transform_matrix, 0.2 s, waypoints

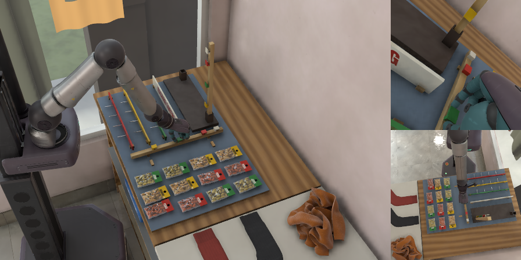R 559 81 53, 0 0 -100, 98 21 0, 13, tips 15 26 124, 15 63 126, 6 43 74, -10 40 66, -21 39 60. Base. Camera 360 -1272 1501, 14 69 -72, 98 -18 1
matrix: -0.215 0.977 0.002 0.559 0.977 0.215 0.003 0.081 0.002 0.003 -1.000 0.053; gripper: 0.013; thumb: 0.015 0.026 0.124; index: 0.015 0.063 0.126; middle: 0.006 0.043 0.074; ring: -0.010 0.040 0.066; little: -0.021 0.039 0.060
base: 0.000 0.000 0.000

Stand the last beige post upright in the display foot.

matrix: -0.215 0.977 0.000 0.558 0.977 0.215 0.002 0.081 0.002 0.000 -1.000 0.052; gripper: 0.006; thumb: 0.015 0.030 0.124; index: 0.016 0.057 0.126
